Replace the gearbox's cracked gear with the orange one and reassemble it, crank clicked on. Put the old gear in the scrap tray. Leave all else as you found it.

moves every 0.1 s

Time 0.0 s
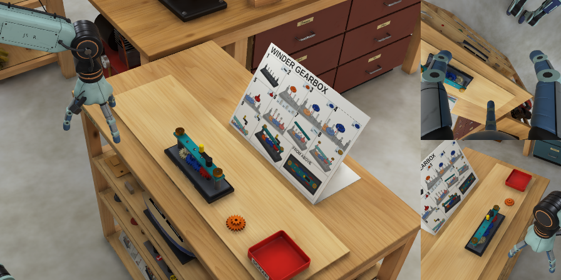C544 R438745517501600500434501575142t500418647i571541647m429541647e357657493

hold
B503498500
B510493500
B520486500
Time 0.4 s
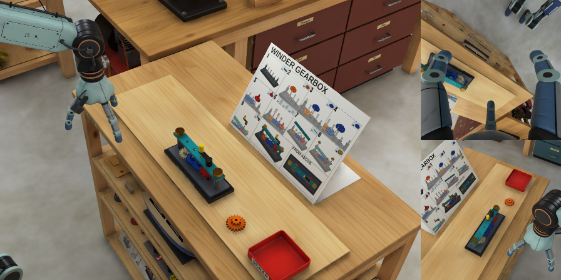C544 R439745517501600500434501575142t500418647i571541647m429541647e359657493

B530480500
B538474500
B544470500
B547468500
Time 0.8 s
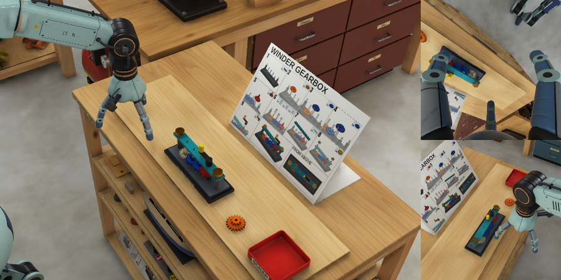C544 R462745520501600500434501575142t500418647i571541647m429541647e378657496

B548467500
B548467500
B545469500
B539473500
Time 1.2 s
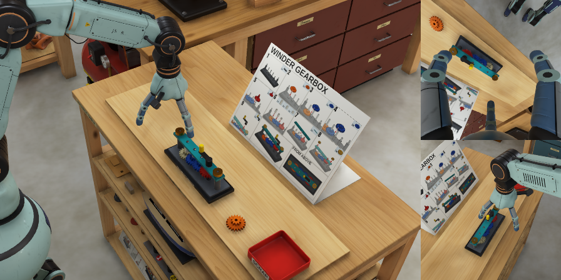C544 R487746523501600500434501575142t500418647i571541647m429541647e404657499

B532477500
B524483500
B515490500
hold
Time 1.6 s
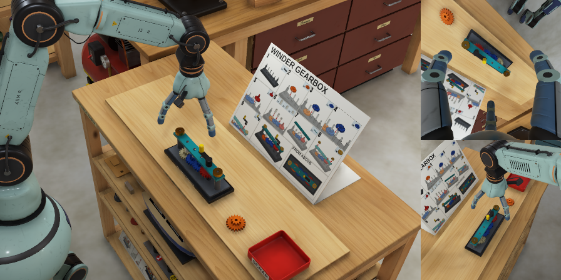C544 R498746524501600500434500575142t500418647i571541647m429541647e417657500

hold
hold
hold
hold
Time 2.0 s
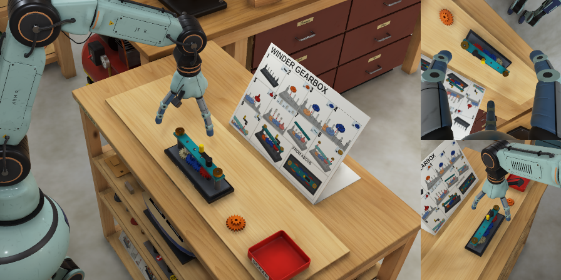C544 R497745524501600500434501575142t500418647i571541647m429541647e417657500

hold
hold
Rt500501500i499500500m501500500
R501501500t500512500i490494500m510494500
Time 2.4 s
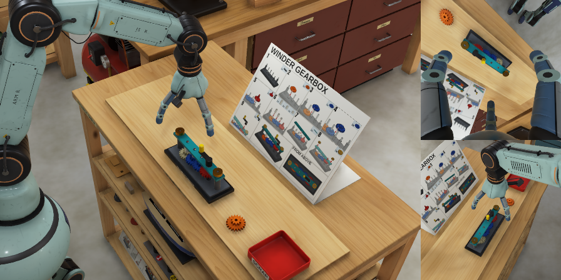C544 R497745524501600500434501575142t500419647i570540647m430540647e417657500

R502503500
R502504499t500510499i491495499m509495499
R502504499t500507499i491495499m509495499
R502503499t500506500i490494500m510495500
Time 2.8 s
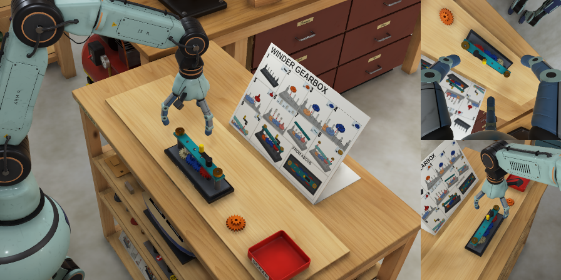C544 R498747524501600500434501575114t500434646i556532646m444532646e418657500

R503503499t500505500i490494500m510494500
R504505499t500506500i489494500m511494500
R504507499t500507500i490494500m510494500
R504507499500499500500t500508500i490494500m510494500
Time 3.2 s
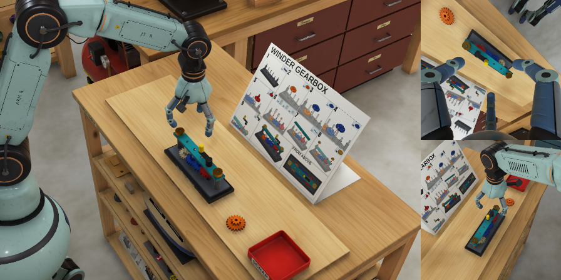C544 R500749523501600500434501575090t500442646i543525647m457525647e420658501

R505508499t500509500i490494500m510494500
R505509498t500509500i490494500m510494500
R505508498t500509500i490494500m510494500
R505508499t500511500i490494500m510494500
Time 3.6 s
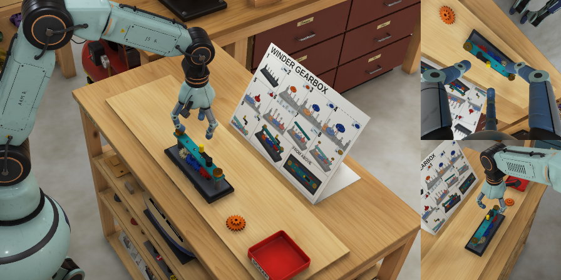C544 R502753522501600500434501575064t500453647i532518647m468518647e423659501

R505508499t500512500i489494500m510494500
R505508498t500512500i489494500m511494500
R505508498500499500500t500512500i495497500m506497500
R506508499t500512500i495497500m505497500
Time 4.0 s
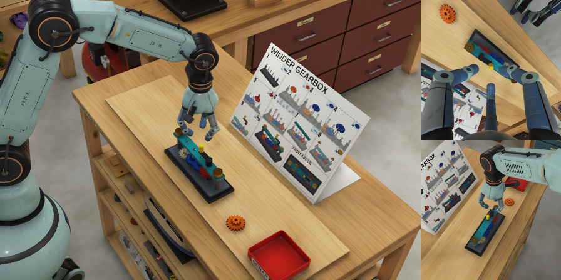C544 R504757522500600500433500574038t500469647i521512647m479512647e426661502

R506508499t500512500m503498500
R505508499t500509497i486492494m514492494
R504507499t500504500i499499500m501499500
R503506499t500509496i489493494m511493494
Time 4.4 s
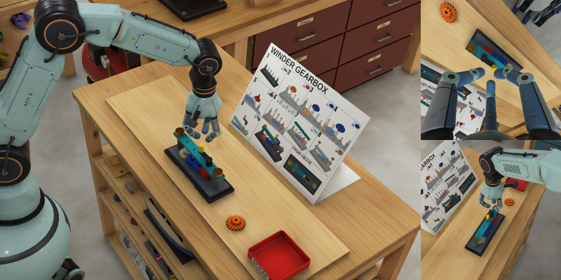C544 R507760521500600500433500574019t500479645i514508645m486508645e428662502

R502505499t500518491i481489487m519489487
R502504499t500498501i505503502m495503502
R502503499t500491505
R502503499
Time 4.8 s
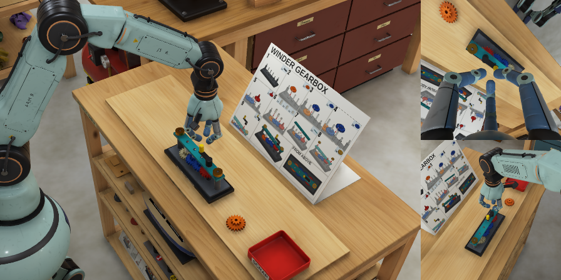C544 R507762521501600500433500574020t500480646i515508645m485508645e430663502

R502503499500499501500
hold
R500501500500500500500
R500500500
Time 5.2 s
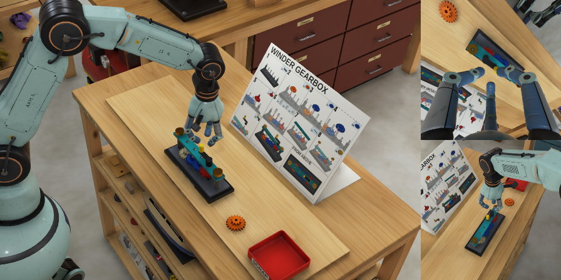C544 R508762521500600500432500574026t500479647i518510646m482510646e431664502

hold
R501501500
R503505498
R505511495
R506516494
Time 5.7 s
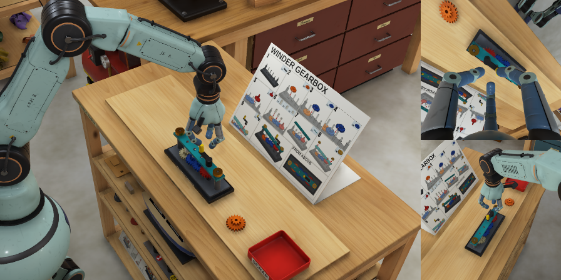C544 R509764520500600500432500574026t500479647i518510646m482510646e432665502

R506519495
R504520498
R501520500
R499520500
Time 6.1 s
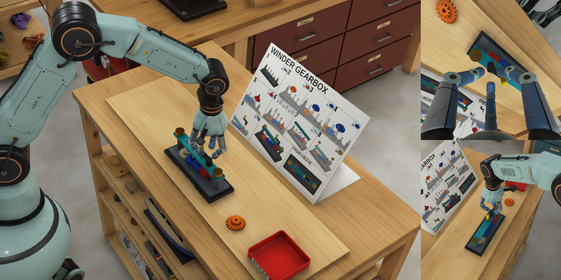C544 R511773518500600500432500574026t500479647i518510646m482510646e437668503

R500519500
R500516500
R500514500
R500508500
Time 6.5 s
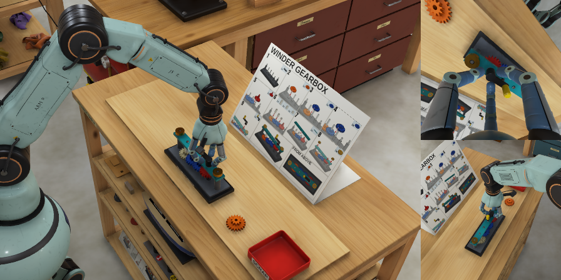C544 R511781518500600500432500574026t500479647i518510646m482510646e440670504

hold
hold
hold
R500501500t500505500i496498500m504498500
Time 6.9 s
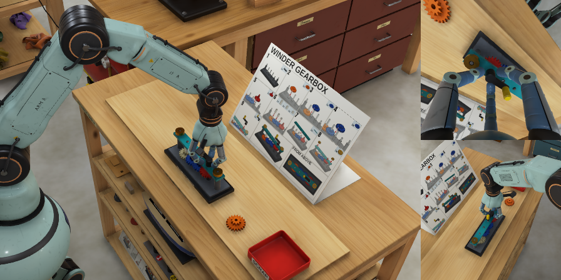C544 R511781518500600500432500574026t500479647i518510646m482510646e440670504

R500502500
Rt500505500i496498500m504498500
Rt500501500i499500500m501500500
Rt500509496i489494494m511493494
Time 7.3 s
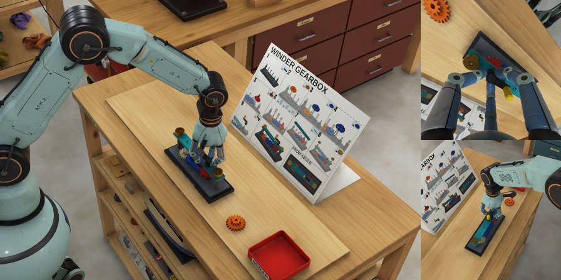C544 R511782518500600500432500574019t500483647i515509647m485509647e440670504

Rt500513493i483490490m517490490
Rt500513493
Rt500514492i482489488m518491489
R500494500t500516491i479488486m521489486
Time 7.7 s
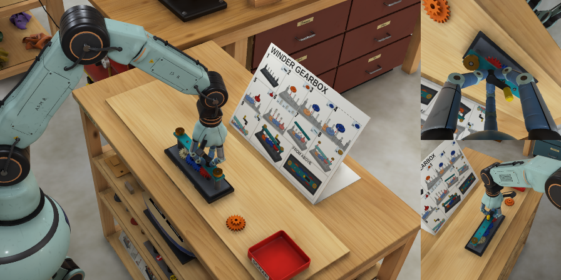C544 R511782518500600500432500574014t500486645i513508645m487507645e440670504

R500488500t500516491i478487485m522488486
R500485499t500517490i476487484m523488484
R500484500t500519489i475486482m524487483
R500484500t500520488i474485480m526487481
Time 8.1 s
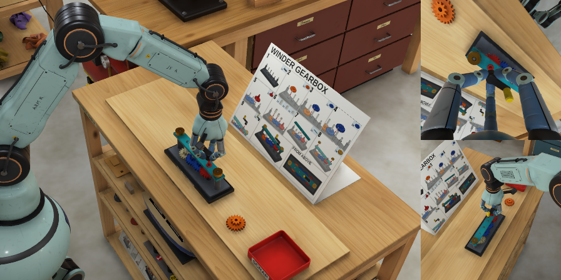C544 R511775518500600500432500574013t500486645i513507645m487507645e438668503

R501485500500502500500i473484480m527486481
R503487499501509500500t500521487i472484479m527486480
R505491499502518500500t500522486i471484477m528485478
R509498497503533501500t500523486i470483477m529485478
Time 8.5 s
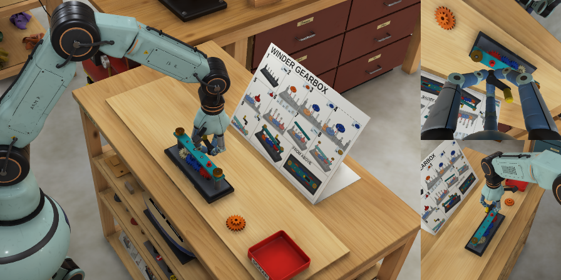C544 R512770518500600502449498586012t500487645i513507645m487507645e436667502

R514503496505545501500t500524484i468482474m531484475
R518508495505549502500t500526483i467481472m533483473
R519510495505551503500
R519511495506552503500i467480471m533483472
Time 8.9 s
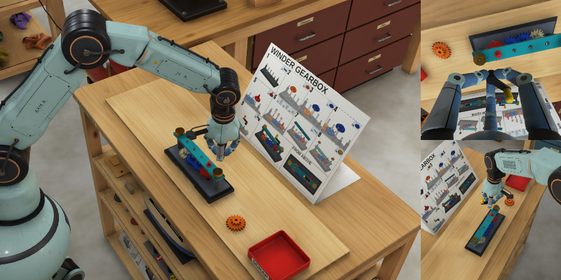C544 R519773516501600509513491599012t500487644i513508645m488507645e442671500

R518511495506551504500
R517510495506551506500
R518510496506551507500
R518511495506551508500
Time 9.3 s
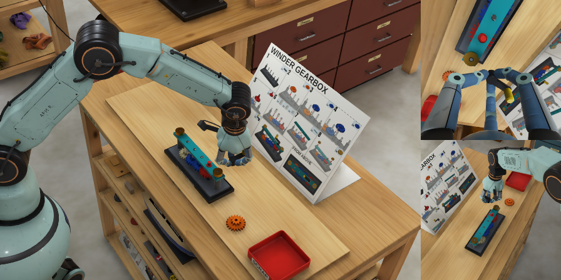C544 R528778514503598518585488552012t500487644i513507645m488507644e448676498

R517511495507551509500
R517510495507552509500
R517510495507551510500
R518511495507550512500
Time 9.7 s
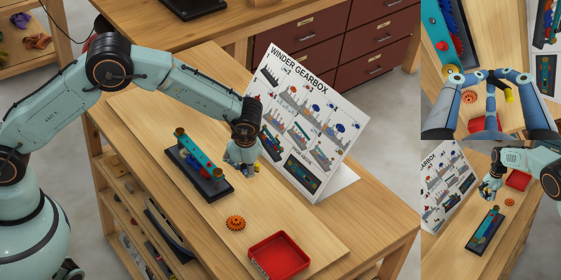C544 R536783512505597526597502475012t500487644i513507645m488507644e454682495

R518511495507550513500
R518511496507549513500i466481470
R518511495508548514500
R518513495508548515500
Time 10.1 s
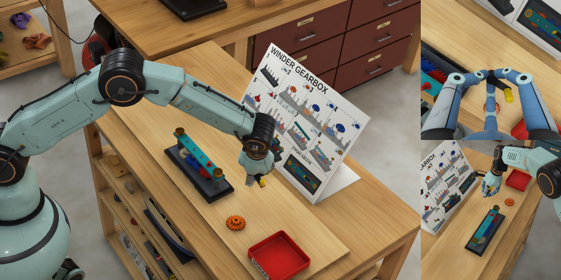C544 R544788509506594533552526418012t500487644i513507645m488507644e461689492

R518514495508546516500
R514514496507540514500
R509515498505531511500
R504516500503517506500
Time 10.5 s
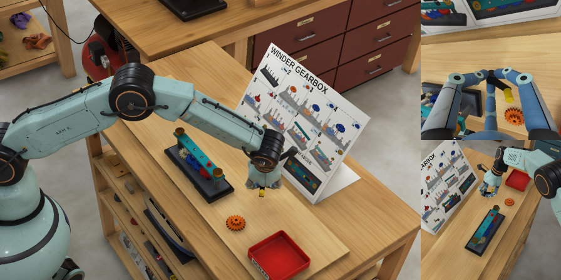C544 R549794508507592538501538408012t500487644i513507645m488507644e466697489

R501519500
R500519500500501500500
R500516500
R499509500
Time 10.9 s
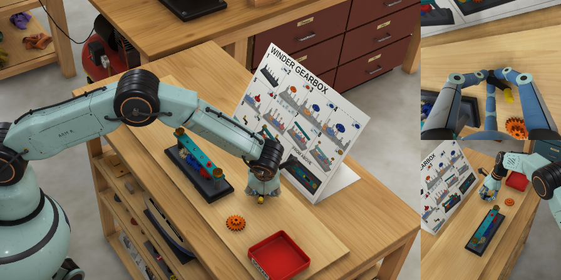C544 R549801508508592539495539408012t500487644i513507645m488507644e468701488

hold
R500500500
hold
Rt500519488i472485479m527487481
Rt500507497i489494495m510495495
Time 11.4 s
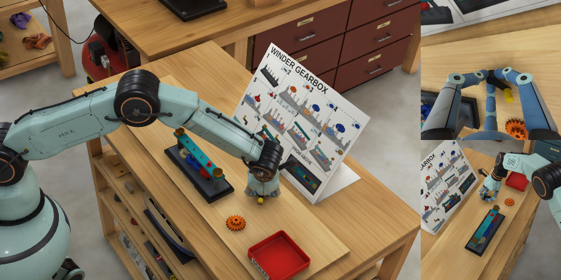C544 R549802508508592539495539408012t500487644i513507645m488507645e469702489

Rt500499500i501500500m499500500
Rt500497500i502501500m498501500
R500500500t500496500i504502500m497502500
Rt500491500i506504500m493504500
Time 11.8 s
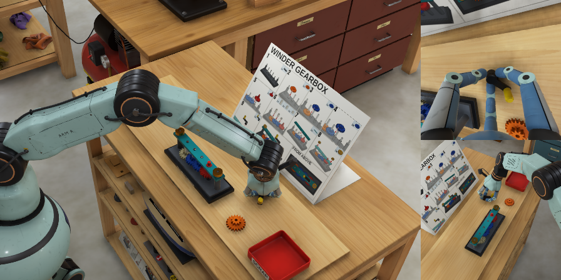C544 R549802508508592539495539408019t500483645i516509645m485508645e468702489

Rt500492501i507504501m493505501
Ri504503501m495503501
Rt500498501
hold
R500499500
